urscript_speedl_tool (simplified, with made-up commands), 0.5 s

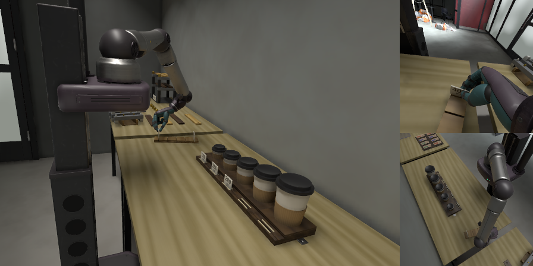R -188 388 1231, -6 89 -45, -100 -9 -4, 0, tips 15 40 124, 23 53 125, 6 53 125, -9 40 61, -21 39 55. Base. Camera 448, 2 30 95, 100 -7 0

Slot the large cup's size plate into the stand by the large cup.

speedl(in_tool([0.187, -0.064, 0.052, -0.24, -0.02, 0.46]), a=5)
rq_move(255)
set_thumb([0.000, 0.000, 0.000])
set_index([0.000, 0.000, 0.000])
set_middle([0.000, 0.000, 0.000])
set_ring([-0.001, 0.003, -0.005])
set_little([-0.001, 0.003, -0.004])
set_base([0.000, 0.000, 0.000])
